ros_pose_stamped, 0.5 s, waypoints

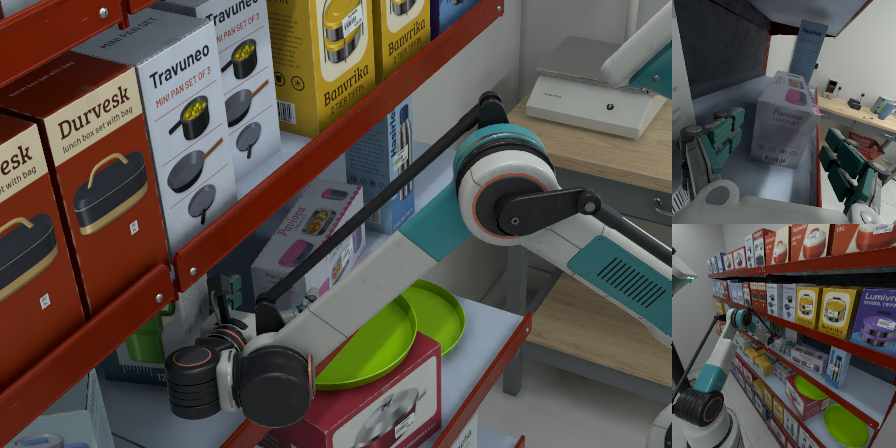R 675 135 89, 20 -96 -21, -98 -21 0, 110. Camera -84 1085 1021, 47 -69 -56, -85 -53 -6
pose: {position: {x: 0.6749, y: 0.1355, z: 0.0888}, orientation: {x: 0.604, y: -0.488, z: 0.489, w: 0.397}}
gripper: {position: 0.1099}

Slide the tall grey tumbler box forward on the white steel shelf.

pose: {position: {x: 0.6572, y: 0.1597, z: 0.1411}, orientation: {x: 0.659, y: -0.277, z: 0.645, w: 0.270}}
